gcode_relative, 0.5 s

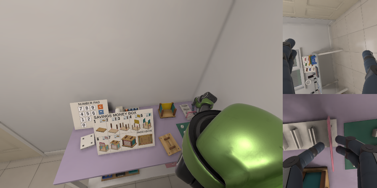R 352 -815 91, 0 0 -100, -89 46 0, 21, tips 0 -19 145, 12 19 146, -12 19 146. L 446 487 201, 72 53 -44, -36 -26 -90, 126, tips 0 75 145, 12 -74 147, -12 -74 147. Base. Head -35 40. Camera 102 -51 834, 63 -44 -64, -57 -82 0

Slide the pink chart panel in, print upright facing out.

T1 G91 G1 X0.0 Y0.0 Z0.0 A0.0 B0.0 C0.0 S0.0
T1 M100 (thumb) 0.0 13.5 -0.9
T1 M100 (index) 0.0 -10.2 0.0
T1 M100 (middle) 0.0 -10.4 -0.9
